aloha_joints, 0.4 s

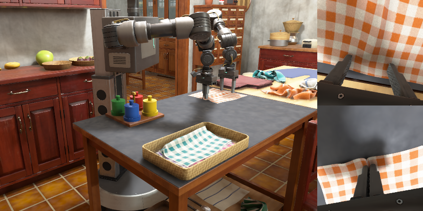R joints 98 -10 -113 92 -66 7 -48, 441 54 13, 0 0 -100, -86 50 0, 2. L joints 104 24 -126 97 -59 9 41, 542 223 18, 0 0 -100, -87 50 0, 68. Torso joints 644. Base. Camera 670 -1391 418, -31 90 -30, 95 33 -1
[1.811, 0.422, -2.193, 1.693, -1.026, 0.155, 0.721, 0.62, 1.712, -0.179, -1.964, 1.605, -1.145, 0.127, -0.831, 0.02, 0.644, 0.000, 0.000, 0.000]

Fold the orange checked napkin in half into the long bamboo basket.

[1.798, 0.421, -2.195, 1.690, -1.021, 0.145, 0.720, 0.62, 1.709, -0.175, -1.968, 1.604, -1.143, 0.125, -0.836, 0.04, 0.643, 0.000, 0.000, 0.000]
